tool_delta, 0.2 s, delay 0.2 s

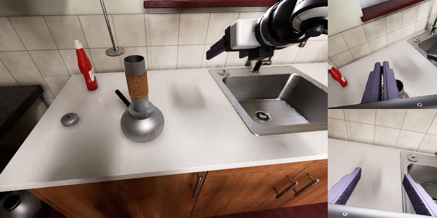R 185 171 445, -9 57 81, 99 0 11, 92. L -119 -26 344, 24 55 80, 96 0 -28, 5. Base. Camera 417, 0 66 75, 100 0 0

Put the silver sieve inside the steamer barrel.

R500500500500500500500 L506533519499503500495 B500500500
